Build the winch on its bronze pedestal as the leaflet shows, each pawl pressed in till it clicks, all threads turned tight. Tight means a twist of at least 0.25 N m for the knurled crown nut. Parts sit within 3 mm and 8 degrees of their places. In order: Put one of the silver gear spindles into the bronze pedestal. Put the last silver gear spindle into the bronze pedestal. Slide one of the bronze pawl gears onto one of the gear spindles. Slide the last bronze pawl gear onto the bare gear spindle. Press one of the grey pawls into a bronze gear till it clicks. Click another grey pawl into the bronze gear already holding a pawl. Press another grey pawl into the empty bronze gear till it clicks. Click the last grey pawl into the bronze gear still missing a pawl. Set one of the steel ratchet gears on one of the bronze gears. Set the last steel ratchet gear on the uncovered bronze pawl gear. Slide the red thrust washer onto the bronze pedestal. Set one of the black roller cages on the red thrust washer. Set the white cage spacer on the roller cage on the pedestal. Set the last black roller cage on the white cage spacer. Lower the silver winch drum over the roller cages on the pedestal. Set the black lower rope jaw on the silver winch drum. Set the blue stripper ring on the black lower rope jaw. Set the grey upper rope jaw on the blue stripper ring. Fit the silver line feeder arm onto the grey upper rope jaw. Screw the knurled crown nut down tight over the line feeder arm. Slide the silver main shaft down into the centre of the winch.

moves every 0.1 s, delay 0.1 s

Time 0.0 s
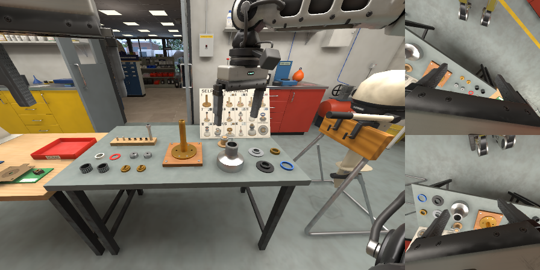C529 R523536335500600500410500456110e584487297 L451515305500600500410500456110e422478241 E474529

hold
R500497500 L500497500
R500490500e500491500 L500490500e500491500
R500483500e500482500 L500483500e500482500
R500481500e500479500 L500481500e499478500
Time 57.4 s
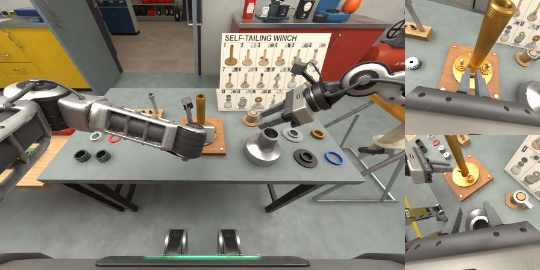C550 R546577329442577527542501591049e625526260 L498593335503564576600500496012e426543304 E500550

L522499528502498500500
L510503532
L503508527
L500510518
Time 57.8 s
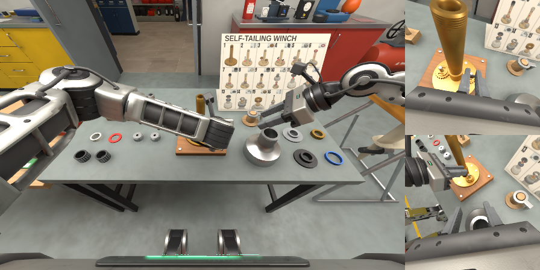C550 R546577329441576527542500591049e625526260 L509593345499562579600500500012e440539307 E500550

L500511508
L499509502
L499506500
L499504500
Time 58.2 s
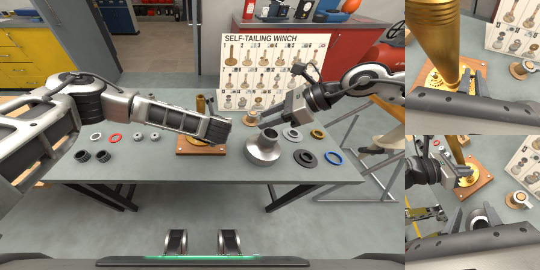C550 R546577329441576527542501591049e625526260 L509598350500562579600500500012e440541307 E500550

L500503500
hold
hold
hold
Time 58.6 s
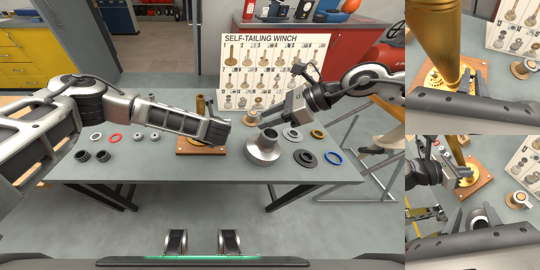C550 R546577329441576527542501591049e625526260 L509599350500562579600500500012e440542307 E500550

L500503500
L500507500500500501500
L500508500
L500506500
L500504500
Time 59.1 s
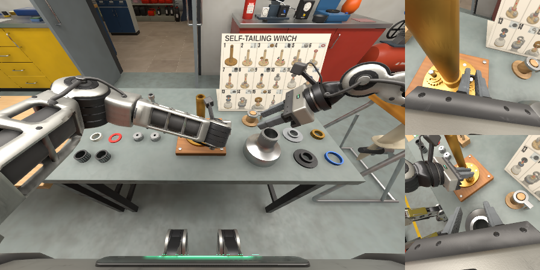C550 R546577329441576527542501591049e625526260 L509601350500562579600501500012e441543307 E500550

L500503500
L500502500
hold
hold
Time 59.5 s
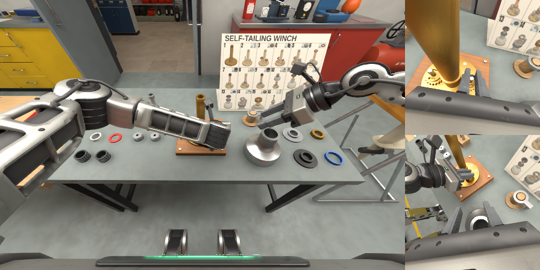C550 R546577329441576527542501591049e625526260 L509603350500562579600501500012e441544306 E500550

L500503500
L500506500
L500508500
L500511499
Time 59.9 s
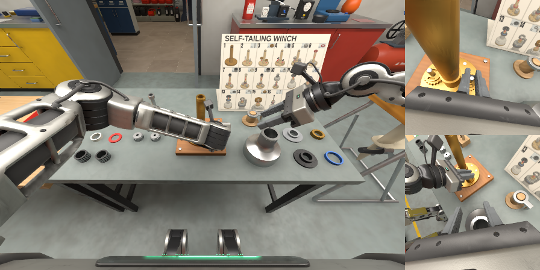C550 R546577329441576527542500591049e625526260 L509603350500561579600501500012e441545307 E500550

hold
hold
L500506499
L500503499
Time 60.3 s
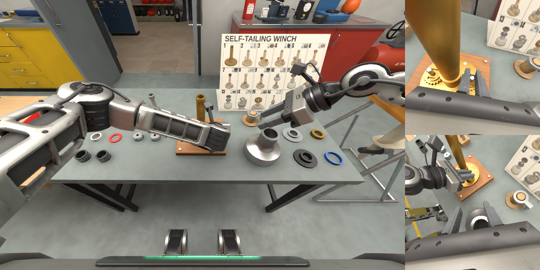C550 R546577329441576527542500591049e625526260 L509604350499560580600501500012e441545307 E500550

hold
hold
L500502500499500500510
L500502500499500500505
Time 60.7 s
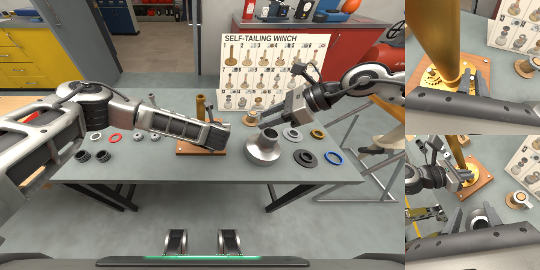C550 R546577329441576527542500591049e625526260 L509604350500561579600501500014e441545306 E500550

L499500500
L500491499e501490502
L500482497e497487502
L500482488499501500500e496488502
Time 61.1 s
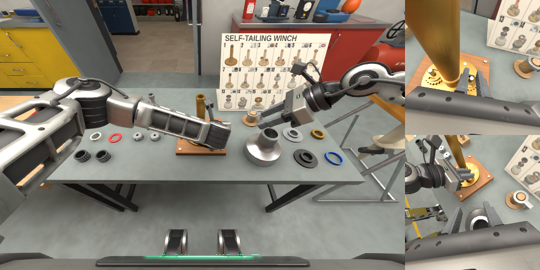C550 R546577329441576527542501591049e625526260 L509601349500561579600501500017e441543307 E500550

L499486478498502500500e495492501
L496489471498503500500
L489491468498504500500
L476494475497504501500
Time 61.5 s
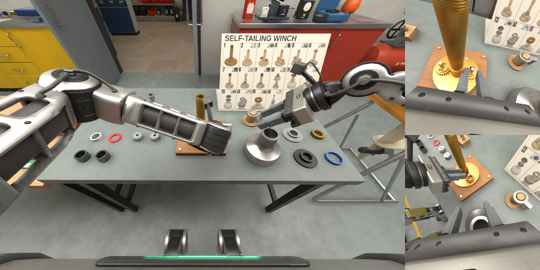C550 R546577329441576527542501591049e625526260 L507595339503564577600501496017e438540307 E500550

L464496487497504501500
L455498498497504500500e450486489
L450498504496504500500
L449499508496504500500
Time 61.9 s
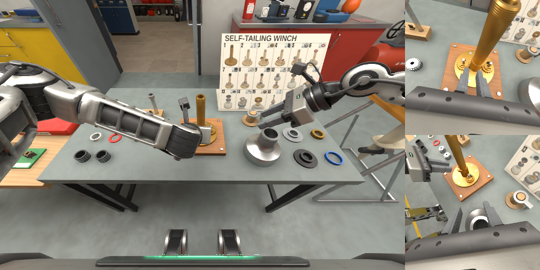C550 R546577329441576527542501591049e625526260 L491593334507567574599501490017e422536304 E500550

L449500511497504500500
L449500514497504501500e450488467
L450500516497504501500e457485465
L451501518497504500500e462488464
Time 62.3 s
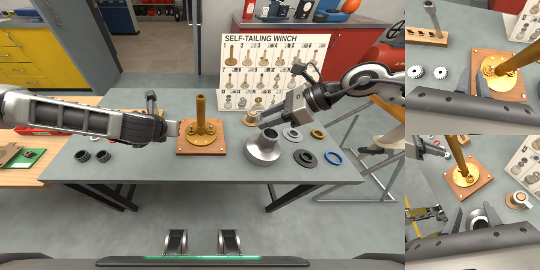C550 R546577329441576527542501591049e625526260 L469593339511571570599501483017e398531291 E500550

L451501519497503500500e468493465
L452501522499498500500e478496473
L453501525502494500500e484500479
L454501527503492500500e490503485
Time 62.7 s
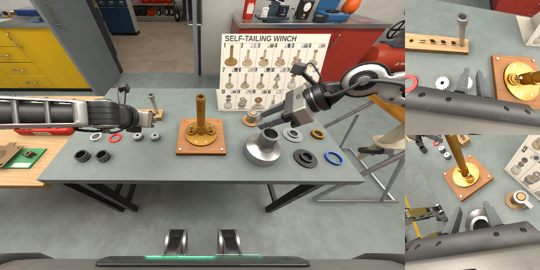C550 R546577329441576527542501591049e625526260 L447594348512572568598500483017e384527277 E500550

Re500498500 L454501528503492500500e493501489
L455501529504492500500e496501494
L457502529504492500500
L466509525503494500500
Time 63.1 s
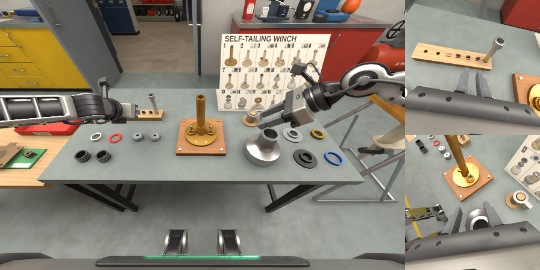C550 R546577329441576527542500591049e625526260 L427595361504569573600500495017e381528272 E500550

L476513521502496500500
L488513515
L496512509
L500508505
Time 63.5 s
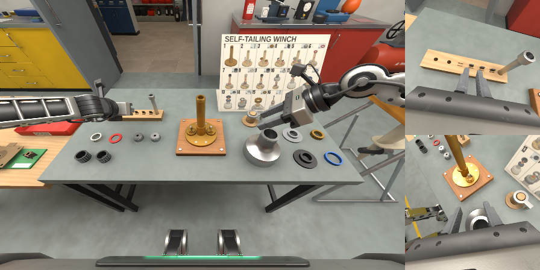C550 R546577329441576527542501591049e625525260 L418600369500567574600500499017e382531274 E500550

L500504503
L500502501
hold
hold
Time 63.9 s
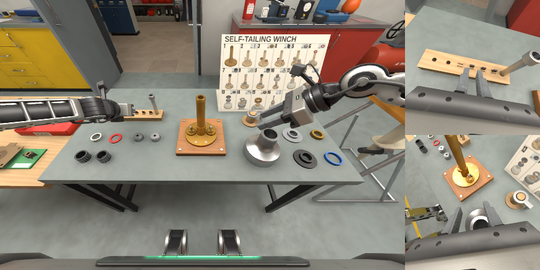C550 R546577329441576527542501591049e625525260 L418602370500567574600500499017e383532275 E500550

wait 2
L500504508
L500508516
L500511518e512502516
L500511516
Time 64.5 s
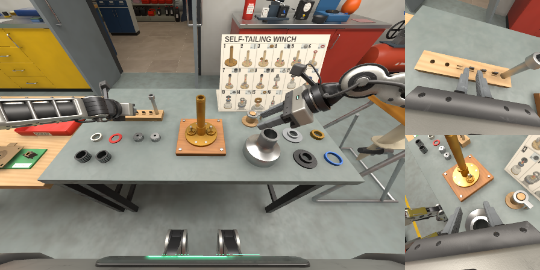C550 R546577329441576527542500591049e625525260 L418604374500567574600500499017e385533278 E500550

L500509512500499499500
L500507508
L500504505500500500500
L500503502
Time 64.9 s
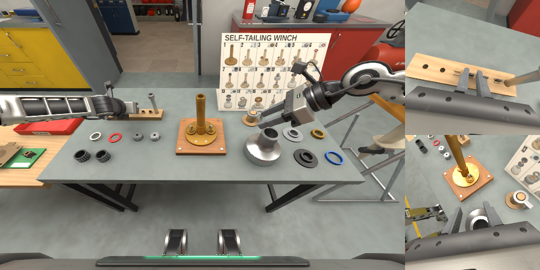C550 R546576329441576527542501591049e625525260 L418607379500567574600499500017e389534283 E500550

L500502501
L500501501
hold
hold
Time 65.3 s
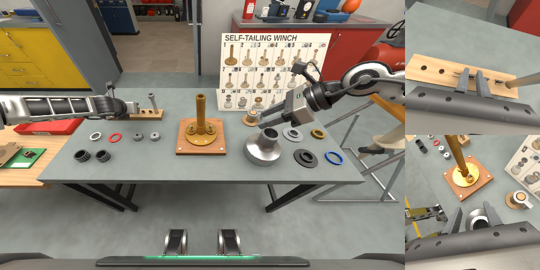C550 R546576329441576527542501591049e625525260 L418608380500567574600500500017e390534284 E500550

hold
L500500500500500500483
hold
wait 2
L500494500
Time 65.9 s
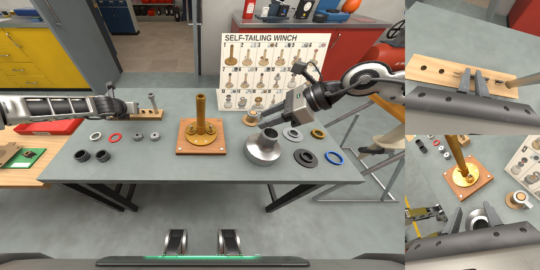C550 R546576329441576527542501591049e625525260 L418608380500567574600500500012e390534284 E500550

L500485498
L500480491500501500500
L500481480499502500500
L505484469498504500500e484486478
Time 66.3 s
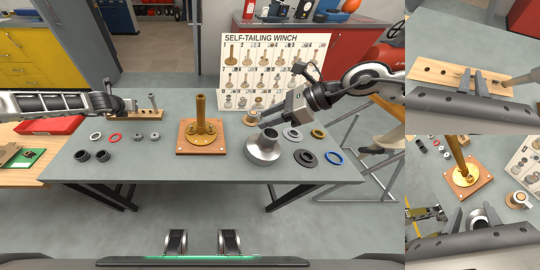C550 R546576329441576527542501591049e625525260 L418602378501567574600500499012e388531281 E500550

L513486463498505501500
L525489463497506501500
L536493466497506500500
L543495470497506500500e501496502
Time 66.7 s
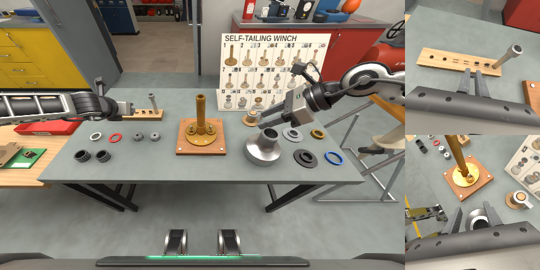C550 R546577329441576527542501591049e625525260 L424596363505569572600501492012e381527272 E500550

L545496471497506500500e506498508
L546496473498506500500e508497512
L546498474498506500500
L547496477
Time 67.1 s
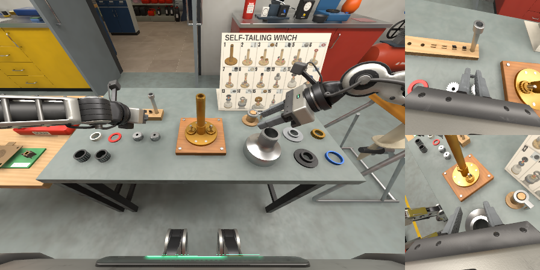C550 R546576329441577527542501591049e625525260 L443594350511572569599500484012e383526275 E500550

L547499478500499500500e524504529
L549499481501496500500e531504535
L550499483502495500500e540506538
L550500486502495500500e546509537
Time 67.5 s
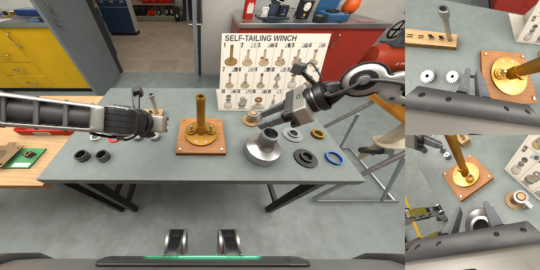C550 R546577329441577527542501591049e625525260 L467593340511572569599500484012e397528291 E500550

L550500488502495499500e552510533
L550500490502495499500
L551500493502494500500
L549500497502494500500
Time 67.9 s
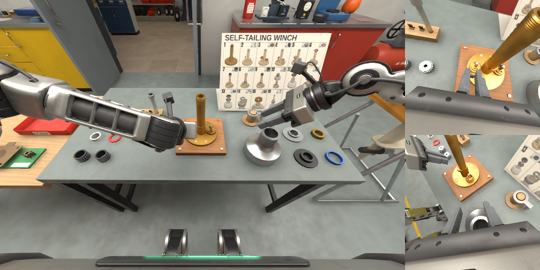C550 R546576329442577527542500591049e625525260 L486593336506569572600500491012e414531302 E500550

L546500501502495499500
L536500509502497499500e539503506
L523500520e524500502
L512502525501500500500e510499501
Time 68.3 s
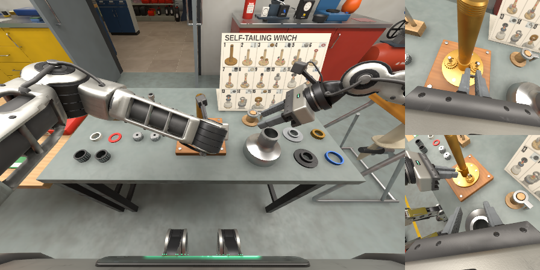C550 R546576329441576527542501591049e625525260 L506593336501567574600500499012e437536307 E500550

L504508520e504505500
L500511512500500500500e501505500
L499510505e500506499
L500508501e500506499
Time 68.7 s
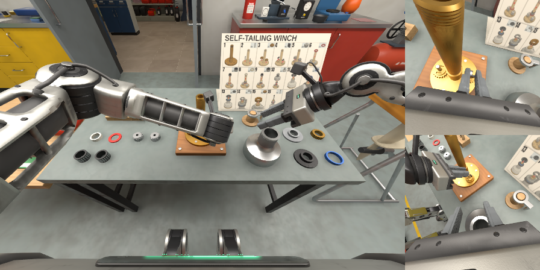C550 R546576329441576527542501591049e625525260 L509596345500567574600500500012e440537307 E500550

L499506500e501502500
L500504500e501502500
L500501500
hold
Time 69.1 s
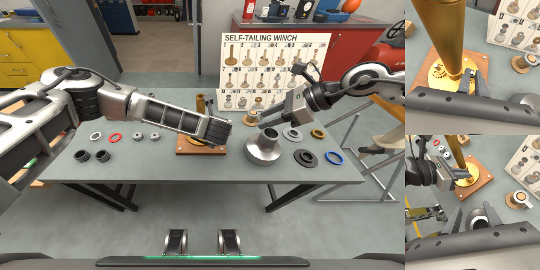C550 R546577329441577527542501591049e625525260 L509599345500567574600500500012e440539307 E500550

L499501500
L500501500
hold
hold
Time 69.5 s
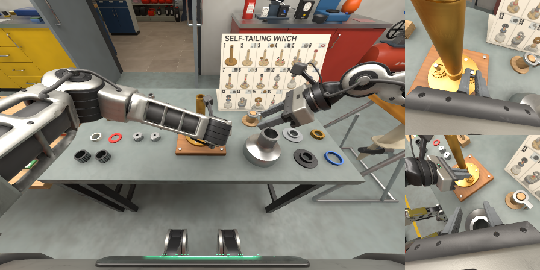C550 R546577329441576527542501591049e625525260 L509599345500567574600500500012e440540307 E500550

L500503500
L500507500499500500500
L500508500
L500506500
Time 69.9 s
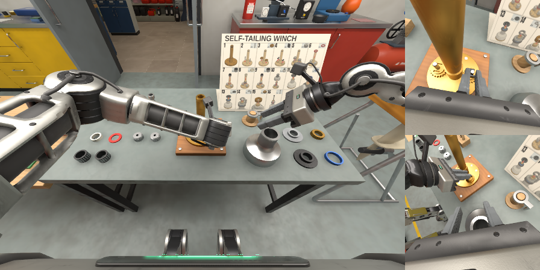C550 R546577329441576527542501591049e625525260 L509601345500568574600500500012e440540307 E500550

L500504500
L500504500
hold
hold
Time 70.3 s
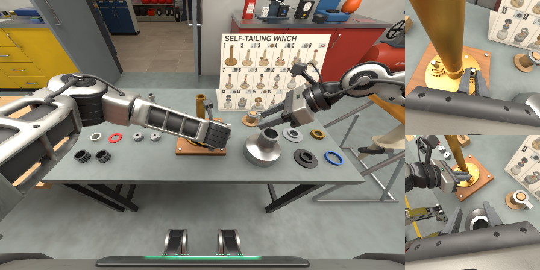C550 R546577329441576527542501591049e625525260 L509603345500568574600500500012e440542307 E500550

hold
L500503500
L500505500
L500508500
L500511500
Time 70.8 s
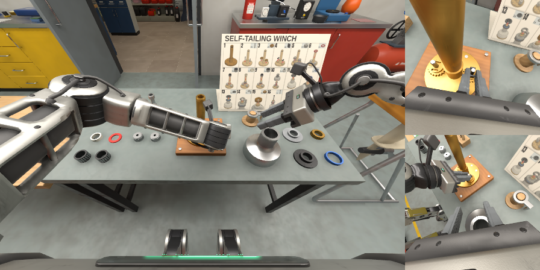C550 R546577329441576527542500591049e625525260 L509604345500567574600500500012e441542307 E500550

hold
hold
L500506500
L500503500
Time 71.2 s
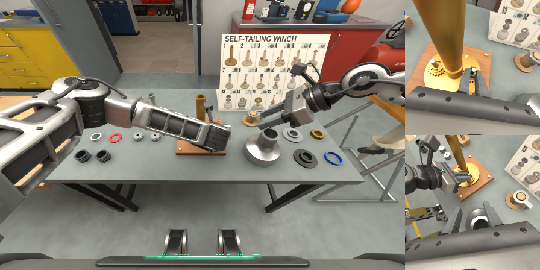C550 R546577329441576527542500591049e625525260 L509604345500566575600500500012e441543307 E500550

L500502500
hold
hold
L500502500499500500510
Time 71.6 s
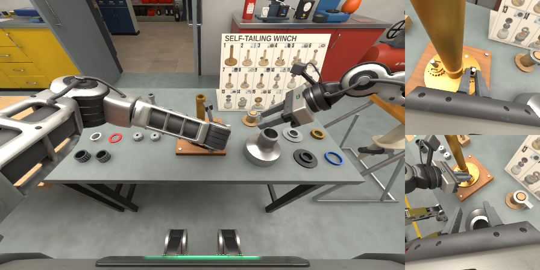C550 R546577329441576527542501591049e625525260 L509604345500567574600500500012e441543307 E500550

L500502500499500500505
hold
hold
L500496496
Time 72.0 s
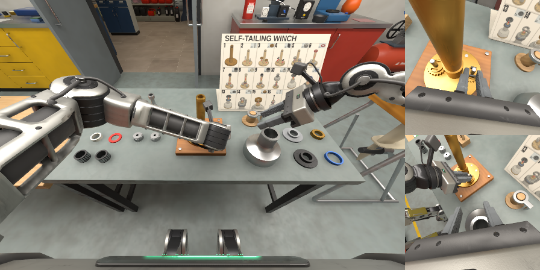C550 R546577329441576527542501591049e625525260 L509604345500568574600500500017e440543307 E500550

L500487489
L497480481500502500500
L492478475499503500500e489485501
L481482478498504501500e478482500
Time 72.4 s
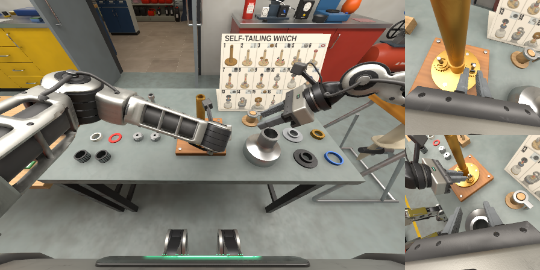C550 R546577329441576527542501591049e625525260 L508598339502568573600500498017e439540307 E500550

L467488487498504501500
L456494496498504500500
L449497503499505500500
L448499507499505500500e442487477
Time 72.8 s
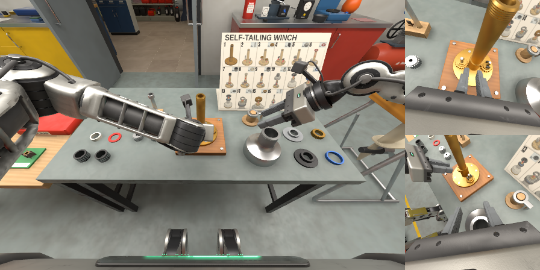C550 R546576329441576527542501591049e625525260 L492593334506570571600500491017e424534305 E500550

L448500511498505501500e445486472
L449500514498504501500e448490467
L449500515498504500500e454491464
L450500517498504500500e460492463
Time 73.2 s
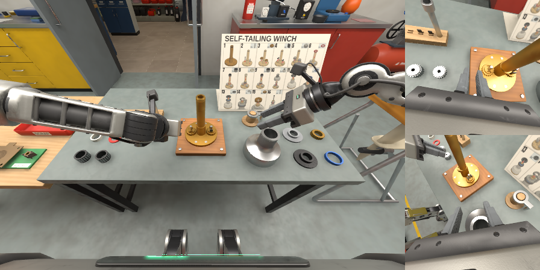C550 R546577329441576527542501591049e625525260 L470594339511572569599500484017e399529293 E500550

L451500520e468495466
L452501523501498500500e476496472
L452500526503494500500
L454501529504491500500
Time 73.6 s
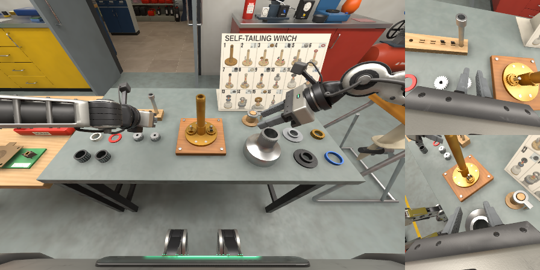C550 R546577329441576527542501591049e625525260 L448593348511572569599500484017e385527278 E500550

L456503532504489500500
L462507533504491500500e500505501
L472513532503493500500e506504509
L483515527502496500500
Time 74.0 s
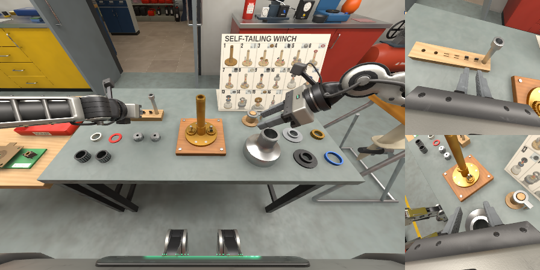C550 R546577329441576527542500591049e625526260 L430596362502568574600500497017e382529275 E500550

L493514519
L499509511
L500505505
L500502502
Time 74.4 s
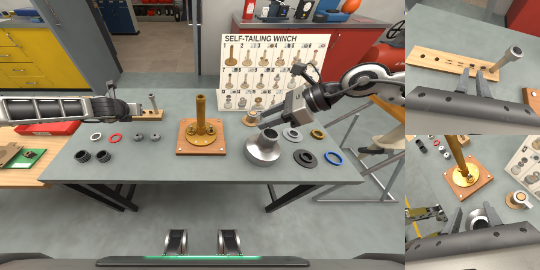C550 R546577329441576527542501591049e625525260 L427601369500567574600500500017e386531279 E500550

hold
hold
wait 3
L500504508
L500508517
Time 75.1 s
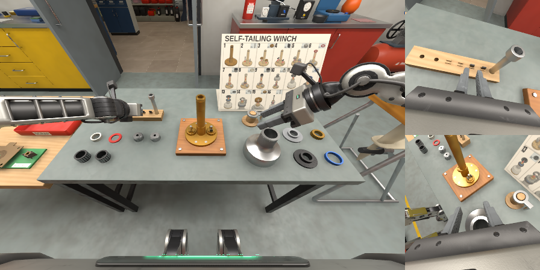C550 R546577329441576527542501591049e625525260 L427602370500567574600500500017e386531280 E500550

L501511519
L500511517
L500509512
L500507508
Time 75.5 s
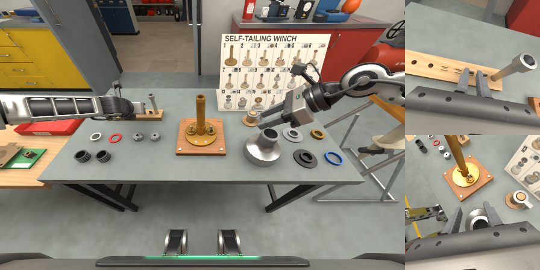C550 R546577329441576527542501591049e625525260 L427606377500567574600500500017e391534285 E500550

L500505504e505500505
L500503502
L500501502
L500501501
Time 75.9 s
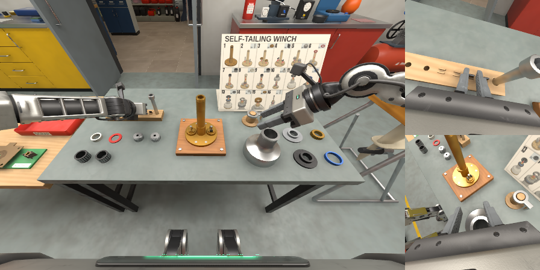C550 R546577329441576527542500591049e625525260 L427608380500567574600500500017e393535287 E500550

hold
hold
L500500500500500500483
hold
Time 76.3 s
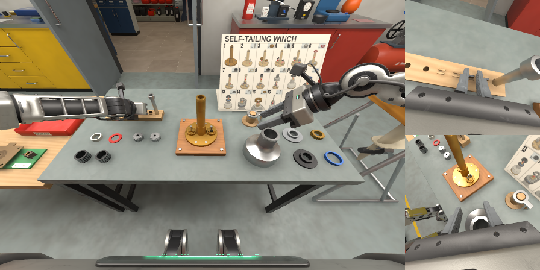C550 R546577329441576527542501591049e625525260 L427609380500567574600500500015e393535287 E500550

hold
hold
L500495499
L500486498
L500480491499501500500
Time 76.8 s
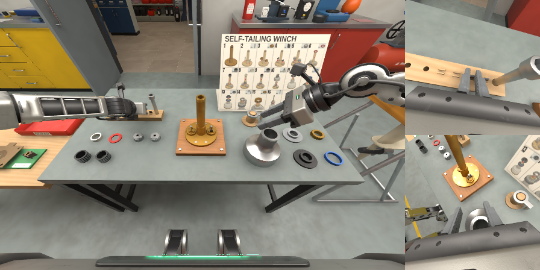C550 R546577329441576527542501591049e625525260 L427608380500567574600500500012e393535287 E500550

L500480479499502500500
L505482468498504500500
L514484460497506500500e483488478
L524488458497507500500e488489484
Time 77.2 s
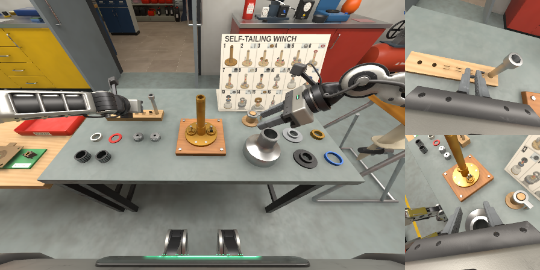C550 R546577329441576527542501591049e625525260 L428599371502568573600500496012e387530280 E500550

Re500501500 L534492461497507500500
L540495466497507500500
L543497469497507500500e506496508
L546495473498505500500
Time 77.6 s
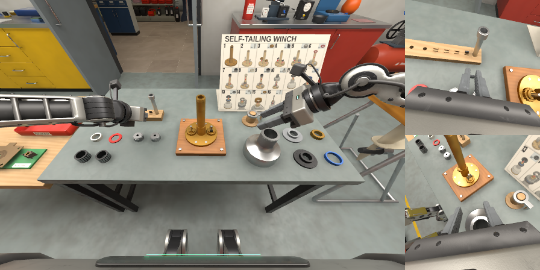C550 R546577329441577527542501591049e625526260 L441595354510571570599500486012e383527276 E500550

L549497479499501500500
L551499487501496500500e533504536
L551499494503493500500e543507540
L551499498504492500500e550510539
